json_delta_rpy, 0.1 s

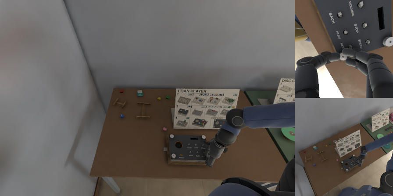R 355 -449 60, 0 0 -100, 79 -61 0, 9, tips 0 -21 159, 15 5 159, -15 16 162. Base. Camera 131 -27 924, 66 -15 -74, -23 -97 0

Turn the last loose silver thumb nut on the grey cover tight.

{"arm": {"grip": 0.00, "thumb": {"thumb_x": 0.0, "thumb_y": -2.1, "thumb_z": 1.2}, "index": {"index_x": 0.0, "index_y": 1.0, "index_z": 1.0}, "middle": {"middle_x": 0.0, "middle_y": 2.1, "middle_z": 2.0}}}
